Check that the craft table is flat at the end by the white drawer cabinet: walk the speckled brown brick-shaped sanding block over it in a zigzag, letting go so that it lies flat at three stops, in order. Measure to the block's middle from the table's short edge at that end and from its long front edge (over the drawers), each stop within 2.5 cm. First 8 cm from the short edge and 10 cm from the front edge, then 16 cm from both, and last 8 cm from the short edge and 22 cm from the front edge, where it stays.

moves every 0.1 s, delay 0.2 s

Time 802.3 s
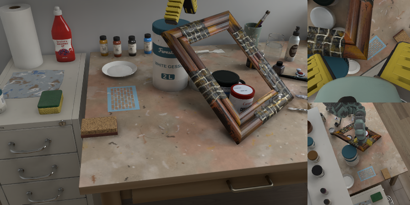C533 R518561443501600496453497412087e557509436

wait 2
R499499499500499501500
R497499497501497501500
R494498495501495502500
R492497494502494503500
R490495493502492505500
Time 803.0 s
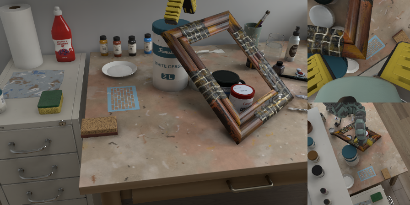C533 R516560442499600497457497410087e557509435

R489495491503490506500
R487494488503488506500
R485493486504486507500
R483492485505485508500
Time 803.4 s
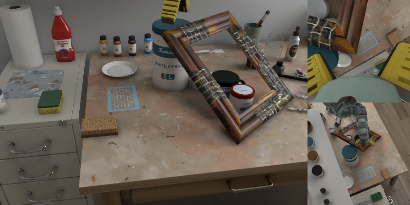C533 R512558439493600500469498405087e556509433

R482491483506484509500
R481489481507482509500
R481488478507480510500
R481488477508479510500
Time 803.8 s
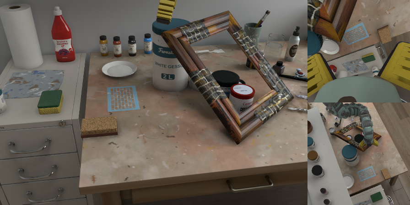C533 R505554432480598506491504400087e555510430

R481488475509479511500
R480487474510478512500
R481487472511477512500
R481487472513476511500
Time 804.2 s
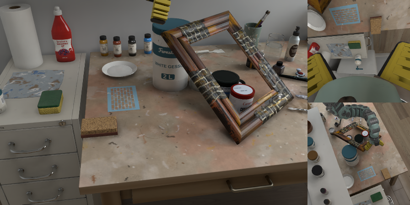C533 R496548420462592510523521405087e554511427

R482488471514476511500
R483489470515475511500
R484490469516475512500
R485492470517476511500
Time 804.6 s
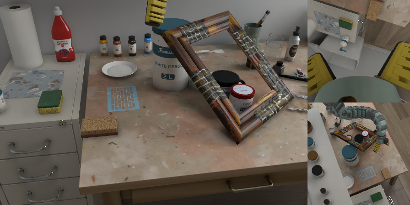C533 R489544409444582513548544424087e552512423

R486494471518476510500
R486495472519476510500
R487499473520476509500
R488502476521477508500
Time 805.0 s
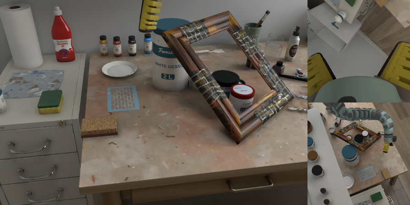C533 R483542397430570513560568458087e549513419

R486504479521478508500
R487507481522479507500
R488510485523481506500
R487511488523482505500
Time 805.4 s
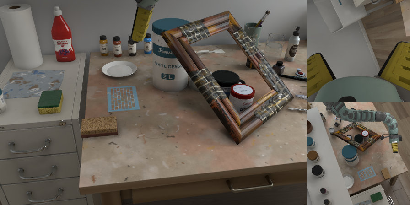C533 R477544389420559511559580500087e544514417

R486513491523482503500e487505498
R486515495523483502500
R486515499522485501500
R486518503522486500500
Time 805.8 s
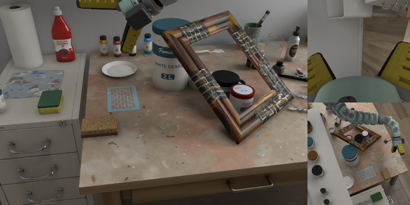C533 R472549386416553510553577535087e538515416

R485518506522487500500
R486518509521489499500e486502501
R487518511520490497500e488502502
R488517514519491497500e487500503
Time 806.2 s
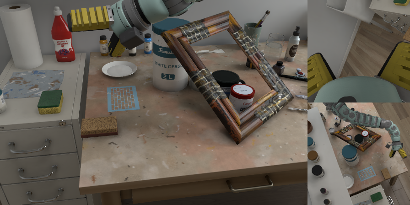C533 R466557389414550511543558569087e531515416

R488516516518492497500e486498503
R490516518517493496500e487498504
R491515518516493495500e487498505
R491513519515494495500e488497504
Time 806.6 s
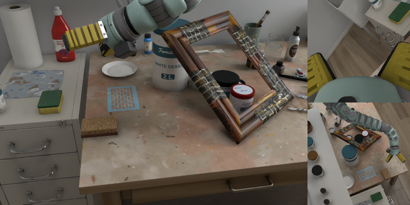C533 R462563395415551514538539584087e526515417

R492512519514495495500
R494511518512496495500
R495510517511497495500
R497509517510498496500
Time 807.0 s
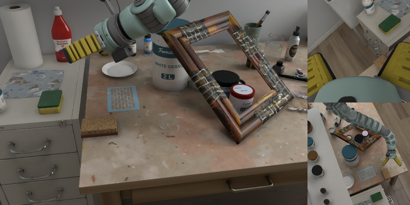C533 R458569404418554519533517593087e521514419

R498507514508498496500
R498506513507498496500
R498505511505498497500
R499503508504499498500
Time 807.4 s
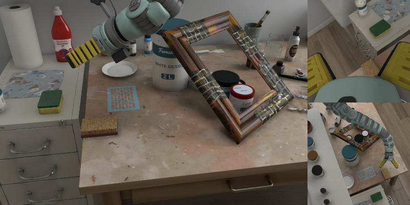C533 R458572410421557523531504595087e519513420

R499502507503499498500
R500502505
R499501502501500499500
hold
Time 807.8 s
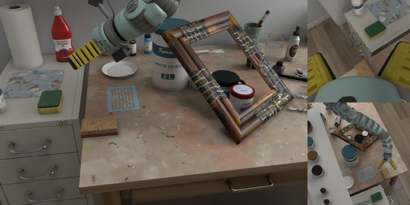C533 R457572412422557524530501596087e517512420

hold
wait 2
R501504500e500504501
R500509501e500510501
R500516501e501518502
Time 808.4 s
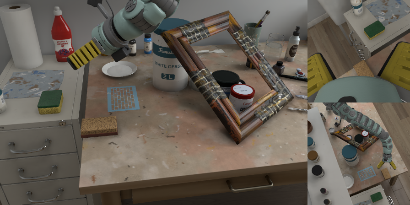C533 R457573412422558524530500595087e517513420

R500521500e504527503
R500523499e504529503
R500521499e502524501
R500520500e501521500
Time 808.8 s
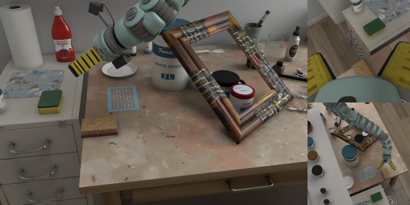C533 R457580412422558525530500595087e519522421

R500519500e500520500
R500519500e500519500
R499518500e499518499
R500518499e499518499
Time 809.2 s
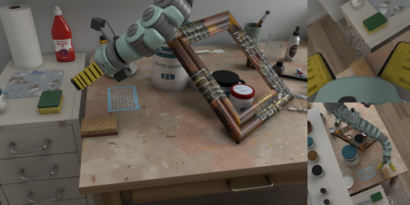C533 R458588412422558524530500595087e519531422

R500519500e499518499
R500519501e498518499
R500520500e501521500
R500518500e499518500
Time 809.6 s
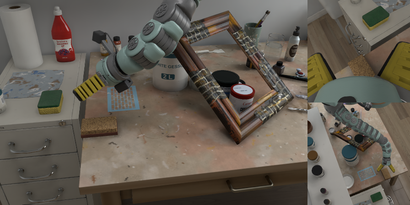C533 R457596412422558524530500595087e519538421

R501519500e499519499
R499518500e499519500
R500520500e501521500
R501519500e500518499
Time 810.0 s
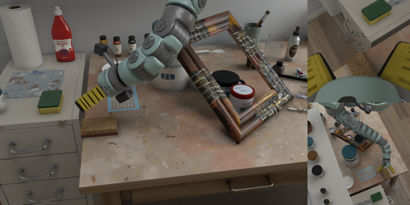C533 R457603412422558524530500595087e519546421

R500518499e499517499
R499518500e498517499
R500517501e497514498
R500513500e495507496
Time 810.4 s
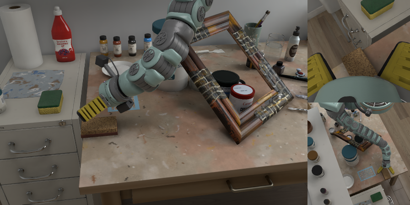C533 R457612412422558524530500595087e519553421

Re495502497
hold
hold
hold
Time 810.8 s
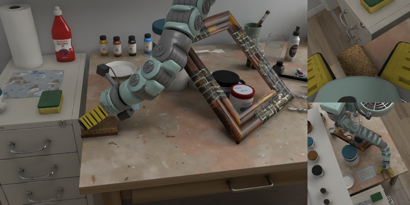C533 R457615412422558524530500595087e517555420

hold
hold
hold
hold
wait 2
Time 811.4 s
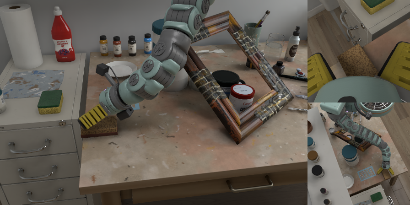C533 R457615412422558524530500595087e517555420

hold
R501501498500494500500
R501501496500489499500
R500501496500486498500
R500501494499485497500
R501503496499486497500
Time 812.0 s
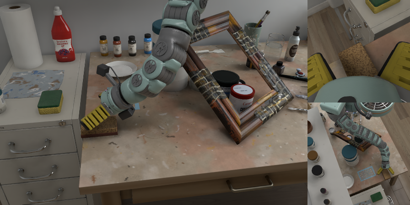C533 R458615411420559513515500599087e515551421

R501504496500486497500
R501504495500487497500
R501505496500488498500
R501512497499491498500e495512516
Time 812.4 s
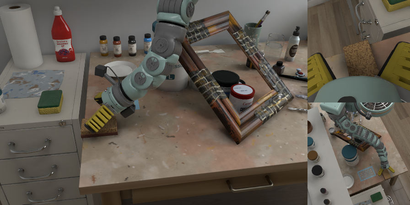C533 R458617409422562498497500600087e512548425

R501520498500494499500
R501520499
R501514499500499500500
R499506501
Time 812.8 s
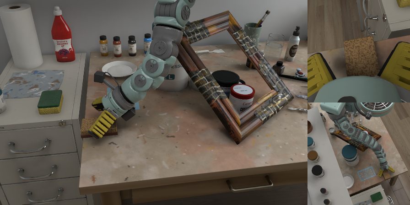C533 R458624408423563492489500599087e512555430

R499502501
hold
hold
R500500500500500500460
hold
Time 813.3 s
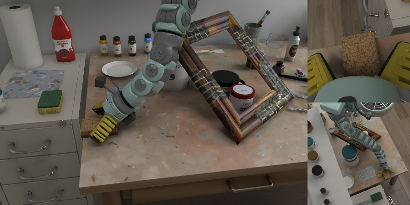C533 R458625408423563492489500599087e512557430

hold
hold
hold
hold
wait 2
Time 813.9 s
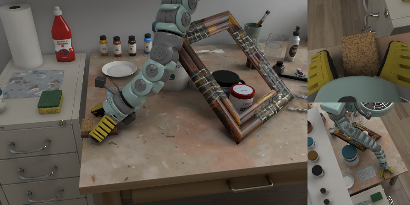C533 R458625408423563492489500599070e512557430

hold
hold
hold
hold
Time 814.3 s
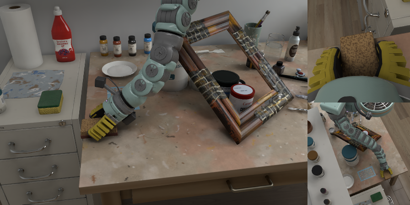C533 R458625408423563492489500599056e512557430

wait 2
R501494498
R502487495500498500500
R505483487500496500500
R510485478500494500500
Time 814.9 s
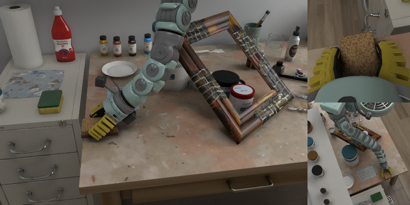C533 R459622407423563490487500599056e512554430

R517490466500493500500
R520496459500492500500
R520502458500492500500
R519509463500492500500
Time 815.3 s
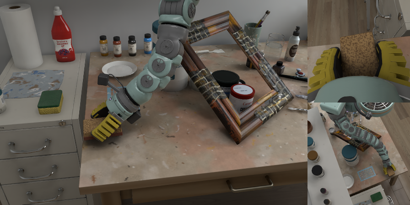C533 R464618395424563483479500598056e516551423

R515513473500493500500
R510515483500493500500
R504513493500495500500
R500509498500497500529
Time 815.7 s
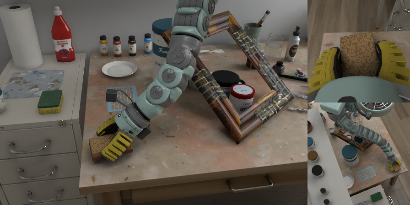C533 R470623383427563475468500595056e523558419

R499506501500499500500
hold
hold
hold
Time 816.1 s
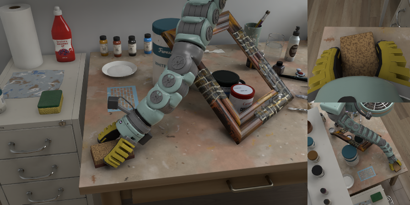C533 R470625383427563474467500594069e524562420

hold
hold
hold
hold
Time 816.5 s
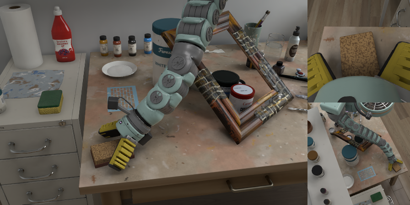C533 R470625383427563474467500594087e524562420

hold
R500500500500500500460
hold
hold
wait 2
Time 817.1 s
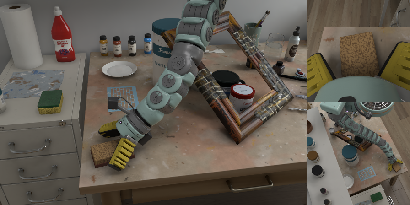C533 R470625383427563474467500594083e524562420

hold
hold
hold
hold
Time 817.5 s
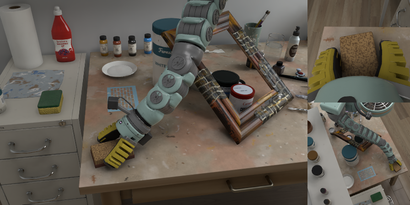C533 R470625383427563474467500594058e524562420

hold
hold
hold
R501494501500502500500
R504487503500504500500
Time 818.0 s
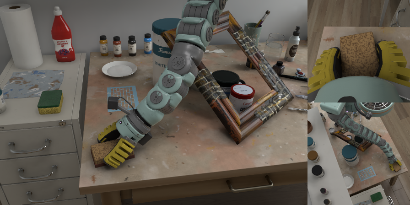C533 R470625383427563474467500594057e524562420

R509482509500510500500
R515485519500515499500
R524490528500518499500e511477490
R528496535501519500500
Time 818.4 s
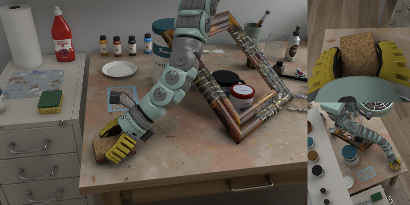C533 R474619386424563483478501598056e524553418

R529502535501519501500
R526509532501520500500
R520514524500519500500
R514515516500518500500
